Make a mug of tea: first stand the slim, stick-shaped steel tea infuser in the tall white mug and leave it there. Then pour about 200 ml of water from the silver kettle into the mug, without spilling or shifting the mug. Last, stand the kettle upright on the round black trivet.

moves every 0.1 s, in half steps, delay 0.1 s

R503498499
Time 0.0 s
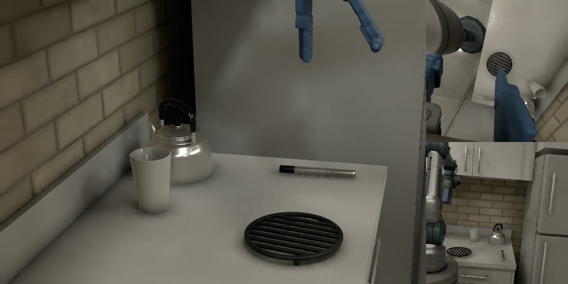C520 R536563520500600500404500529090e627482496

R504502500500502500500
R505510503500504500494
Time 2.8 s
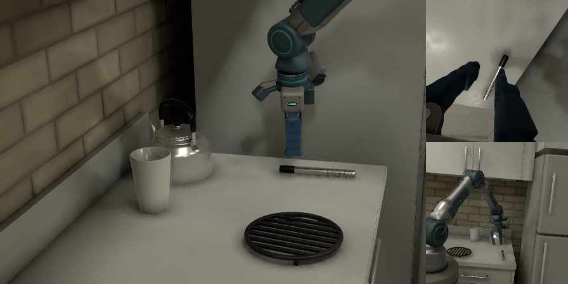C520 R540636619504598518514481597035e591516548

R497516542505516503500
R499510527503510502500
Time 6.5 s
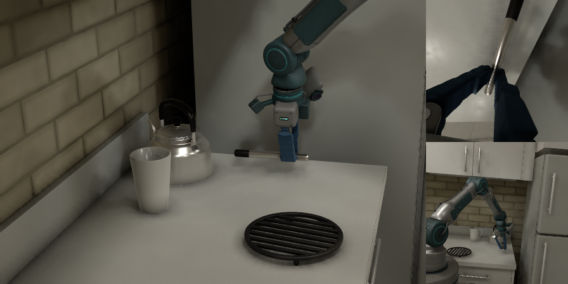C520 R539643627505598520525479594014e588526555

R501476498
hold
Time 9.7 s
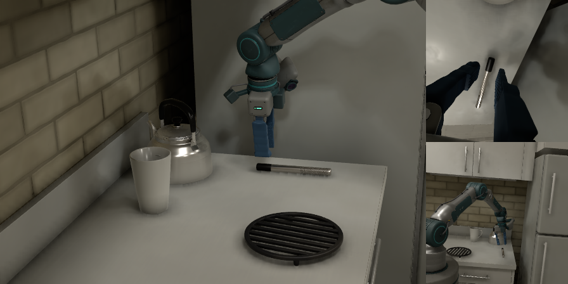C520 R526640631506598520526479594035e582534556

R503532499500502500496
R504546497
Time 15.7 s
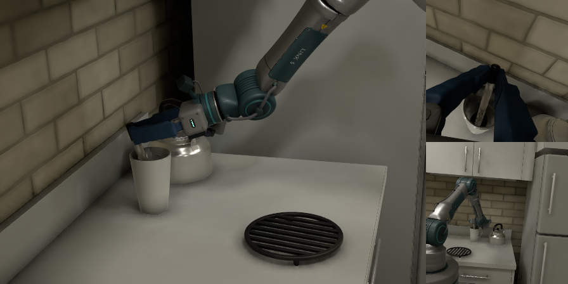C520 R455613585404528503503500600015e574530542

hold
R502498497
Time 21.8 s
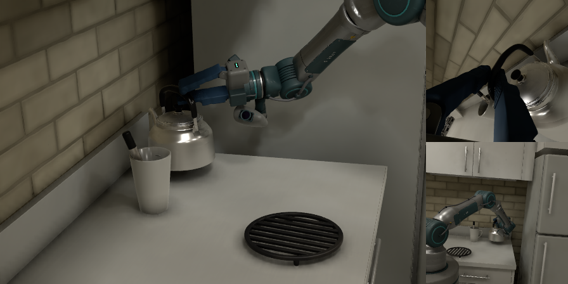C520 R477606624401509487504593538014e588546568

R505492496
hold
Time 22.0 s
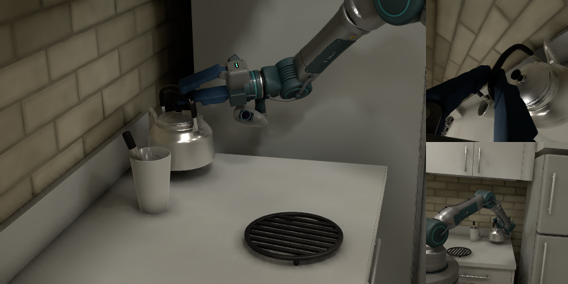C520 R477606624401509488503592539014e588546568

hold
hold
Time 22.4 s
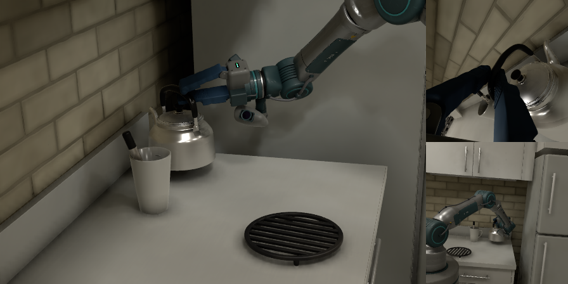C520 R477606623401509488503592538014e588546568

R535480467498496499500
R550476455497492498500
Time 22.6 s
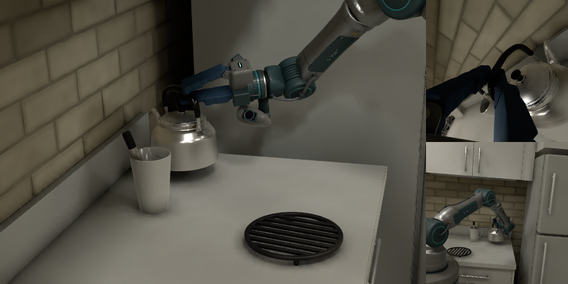C520 R480605621401509487504593537014e589543568

R563472441497490496500
R566470431497490496500
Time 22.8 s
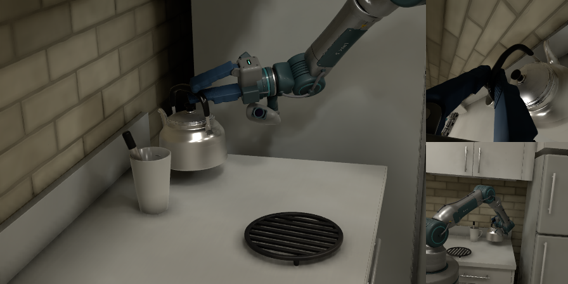C520 R485603616402510484504593536014e591538566

R561468424497488496500
R553468417496488495500
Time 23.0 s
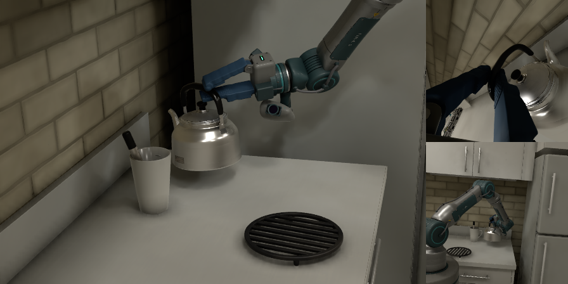C520 R492601609403512481505594534014e595530564

R544468412496486495500
R536466406496486495500
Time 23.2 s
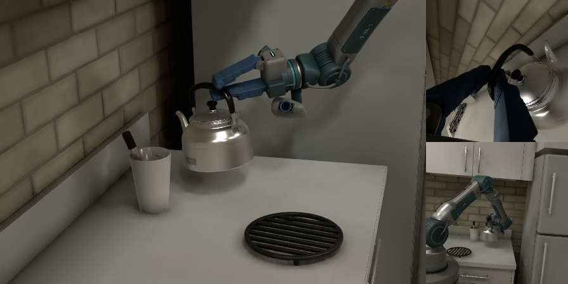C520 R497598601404514477506594532014e598523560

R530466405496486495500
R525466402496488495500
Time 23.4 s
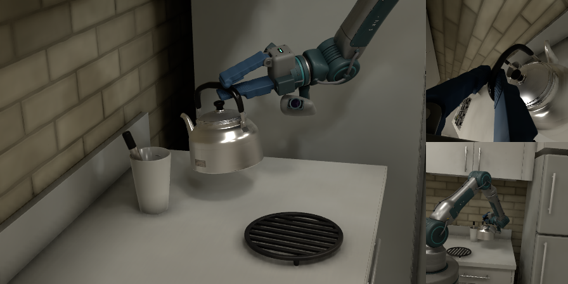C520 R501595591405516472507595531014e600517556

R516468401496488495500
R506468403493488496500
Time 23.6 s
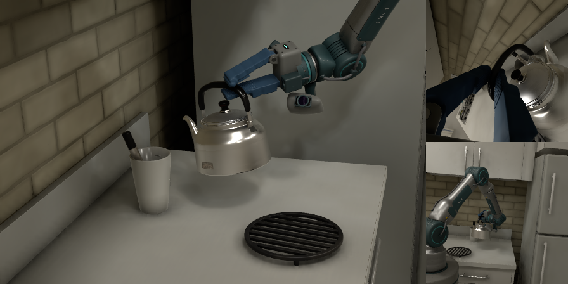C520 R503592581407517469508595529014e601512551

R494470403493488496500
R486472405496488495500
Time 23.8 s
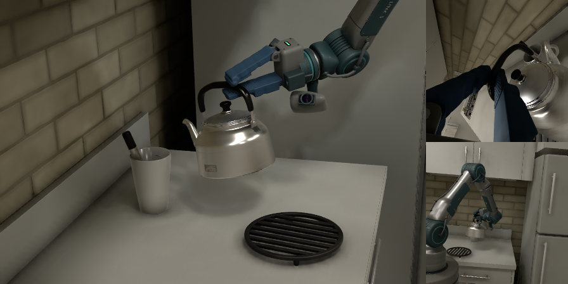C520 R503590571408518464509596526014e602507546

R479476418497490494500
R476480441495492493500
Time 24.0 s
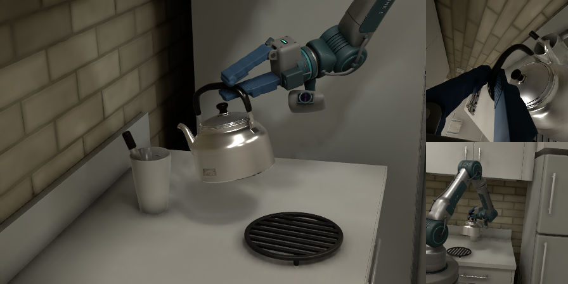C520 R501587562410519461510596525014e602504541

R471486470493494492500
R466492495493496492500
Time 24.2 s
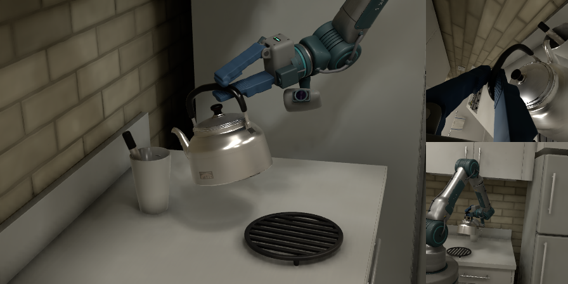C520 R498586557412521458512597523014e601502538

R466498511493500492500
R471498516495502493500
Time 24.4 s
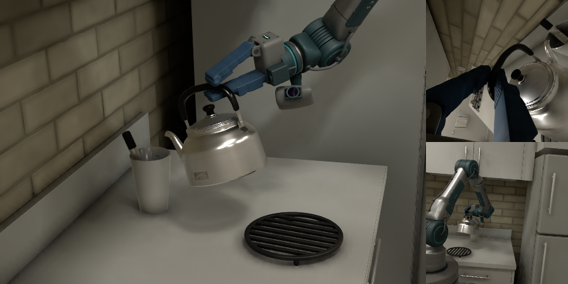C520 R494586557413523456516597520014e599503538

R482496513496502495500
R490496506497500496500
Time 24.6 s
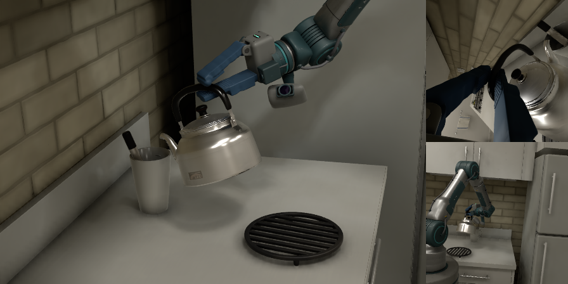C520 R491586559414525456519597518014e597505539

R496494503
hold
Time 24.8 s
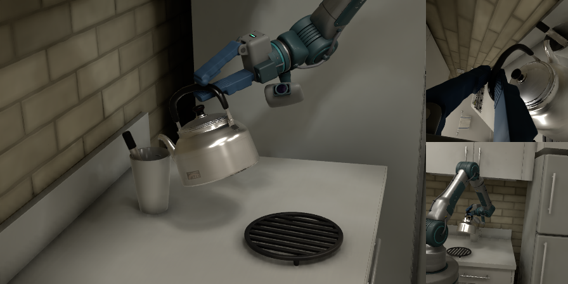C520 R490587560414526455520596517014e596506539

hold
hold
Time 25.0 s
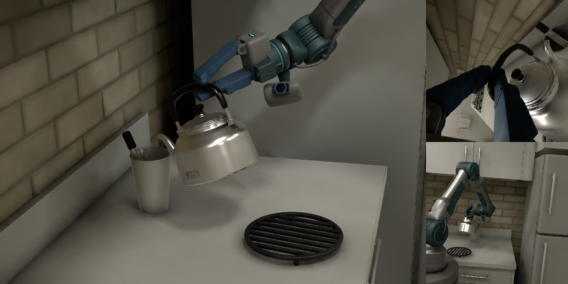C520 R490586560414526456520596518014e596506539

R498492499496500495500
R494488503493500492500
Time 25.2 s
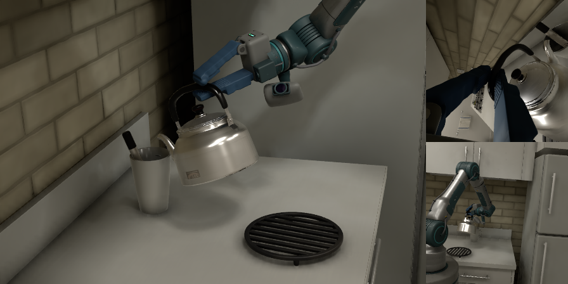C520 R490586560414526456520596517014e596506539

R488486505492500486500
R484484507490502485500
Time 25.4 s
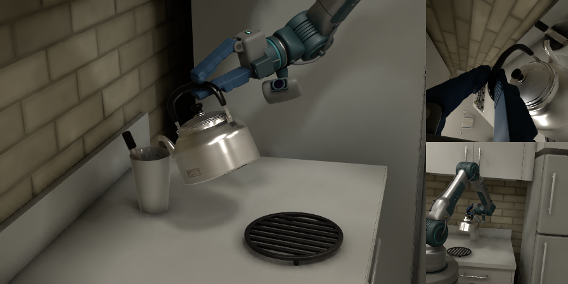C520 R488586561415528455524596514014e596506539

R483484509488502484500
R485486510488502484500
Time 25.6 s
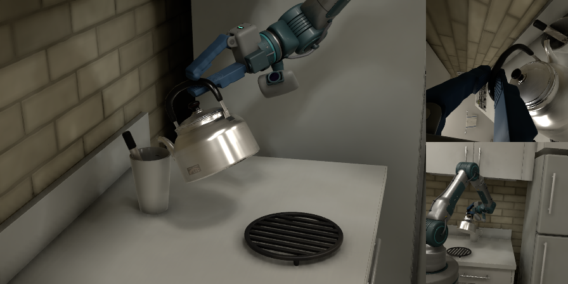C520 R487585562417531454530595510014e596507539

R485486510490502485500
R486484508491502488500
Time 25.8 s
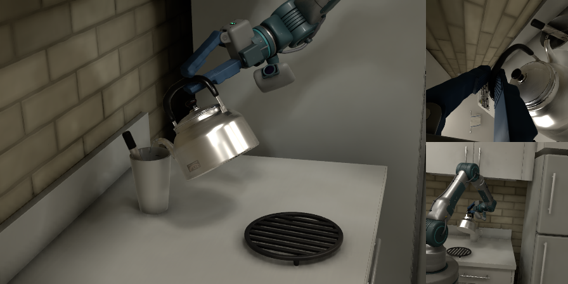C520 R485584564419535452536593506014e595507540

R490484506493500492500
R494488503495500493500
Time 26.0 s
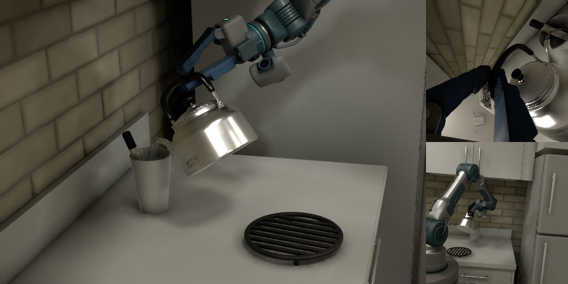C520 R483583565420536451540592503014e594508540

hold
hold
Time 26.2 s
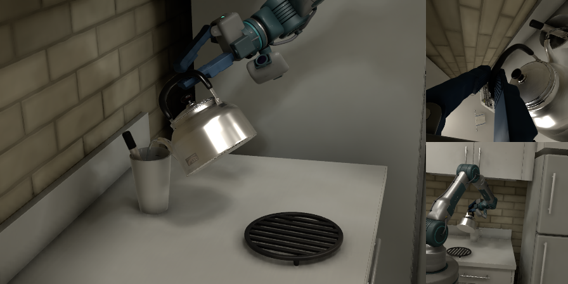C520 R482582565421538451542591502014e593509541

R504494497
hold
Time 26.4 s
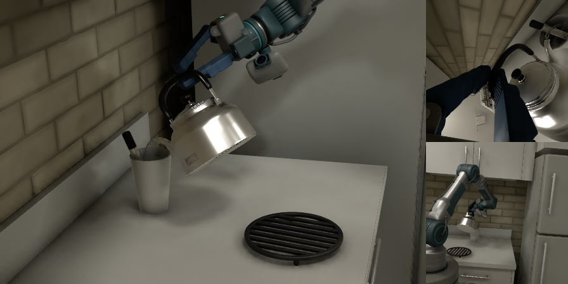C520 R482582565421537451542591502014e593509541

R504494497497500496500
hold
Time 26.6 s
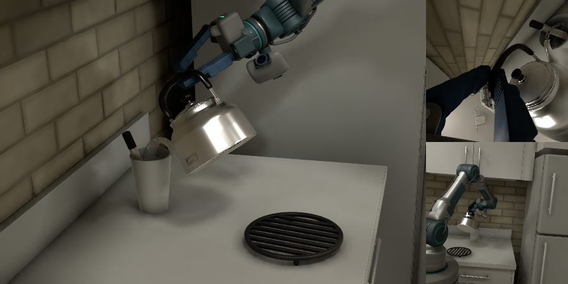C520 R482582565421537451542591502014e593509541

hold
hold
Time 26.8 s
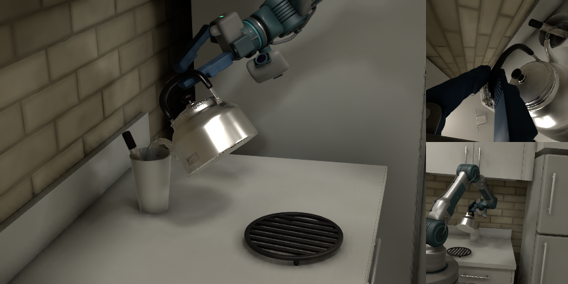C520 R482582565422538451543590501014e593509541

hold
hold
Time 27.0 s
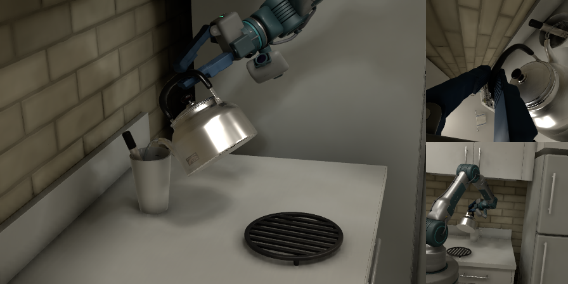C520 R482582565422538451543590501014e593509541

hold
hold
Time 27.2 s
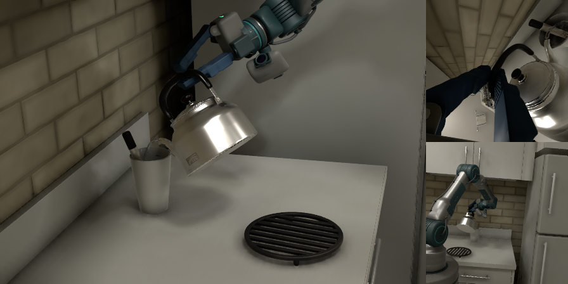C520 R482582565422538451543590501014e593509541

hold
hold
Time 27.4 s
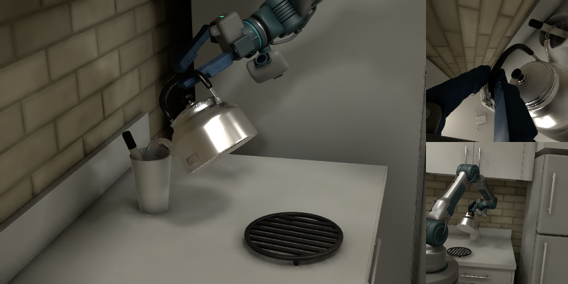C520 R482582565422538451543590501014e593509541

hold
hold
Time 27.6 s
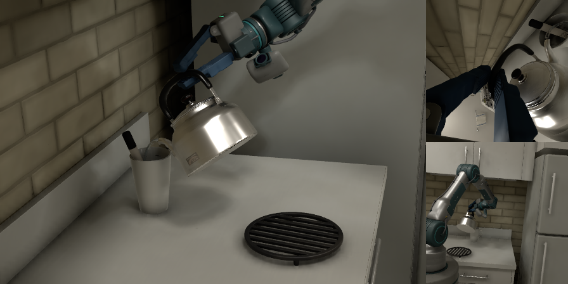C520 R482582565422538451543590501014e593509541

hold
hold
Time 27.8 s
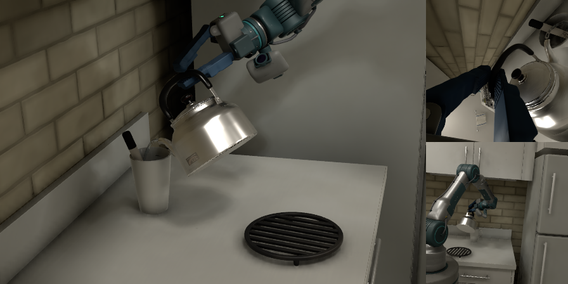C520 R482582565422538451543590501014e593509541

hold
hold
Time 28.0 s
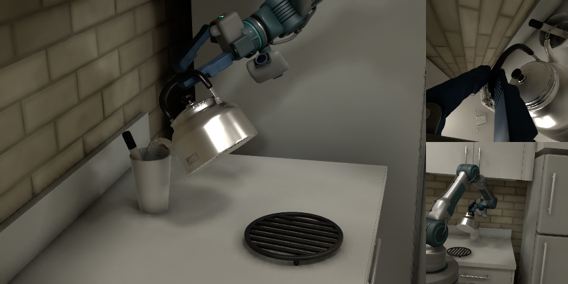C520 R482582565422538451543590501014e593509541

hold
hold
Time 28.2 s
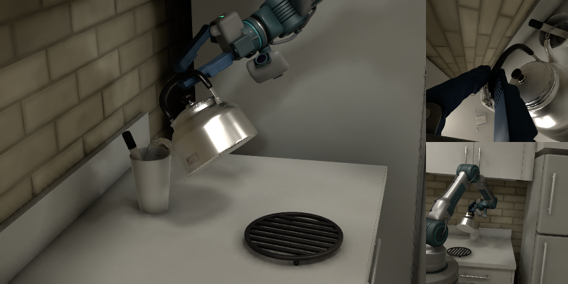C520 R482582565422538451543590501014e593509541

hold
hold
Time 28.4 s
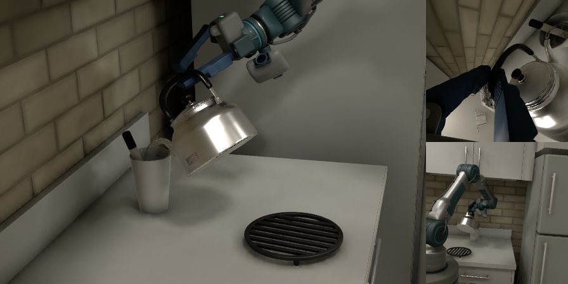C520 R482582565422538451543590501014e593509541

hold
hold
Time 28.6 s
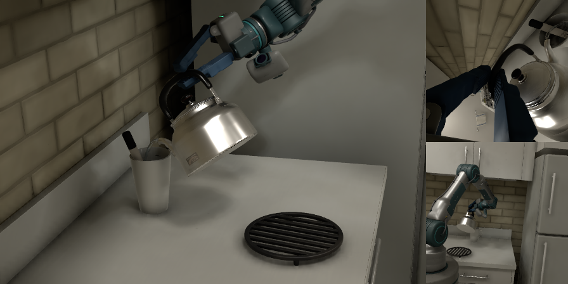C520 R482582565422538451543590501014e593509541

hold
hold
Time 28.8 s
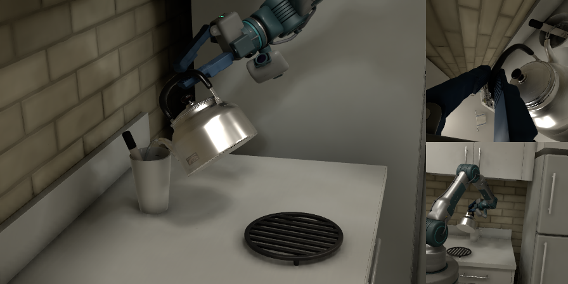C520 R482582565422538451543590501014e593509541

hold
hold
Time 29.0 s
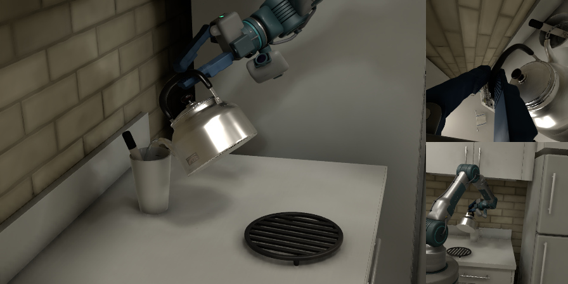C520 R482582565422538451543590501014e593509541

hold
hold
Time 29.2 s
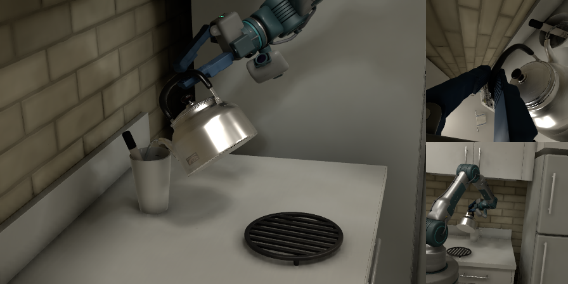C520 R482582565422538451543590501014e593509541

hold
hold
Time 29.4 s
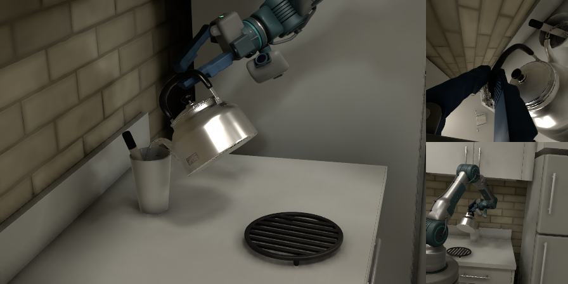C520 R482582565422538451543590501014e593509541

hold
hold
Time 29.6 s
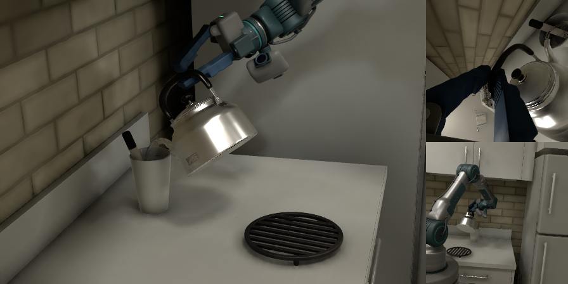C520 R482582565422538451543590501014e593509541

hold
hold
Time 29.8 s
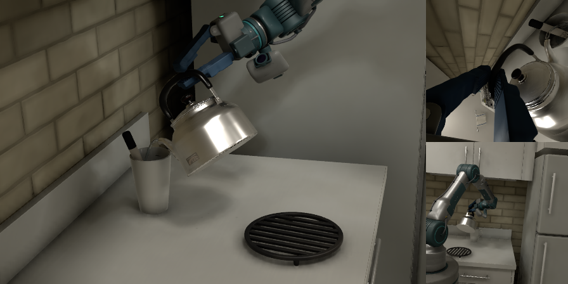C520 R482582565422538451543590501014e593509541

hold
hold
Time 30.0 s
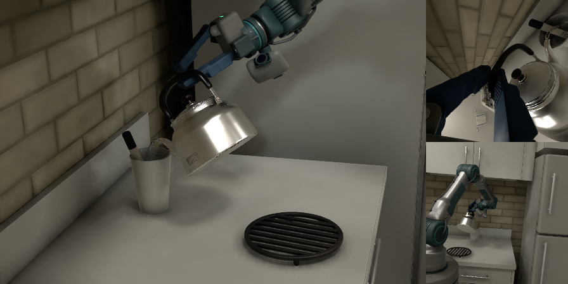C520 R482582565422538451543590501014e593509541

hold
hold
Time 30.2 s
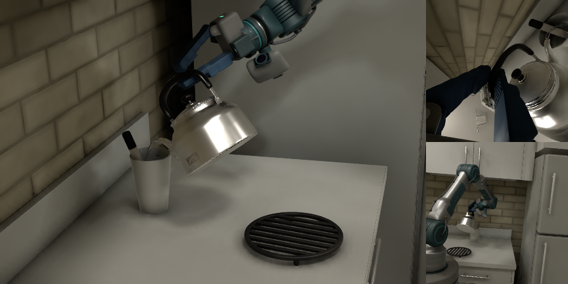C520 R482582565422538451543590501014e593509541

hold
hold
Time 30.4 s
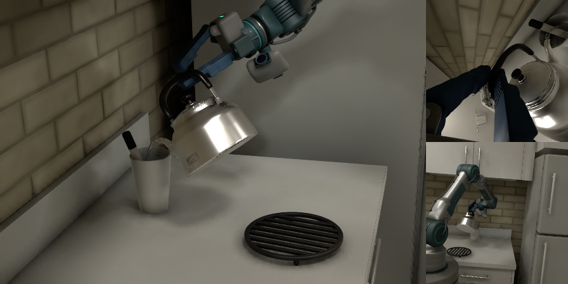C520 R482582565422538451543590501014e593509541

hold
hold
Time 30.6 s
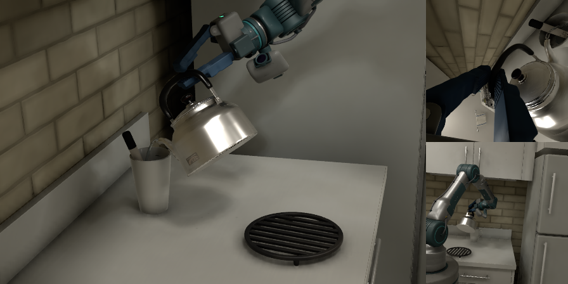C520 R482582565422538451543590501014e593509541

hold
hold
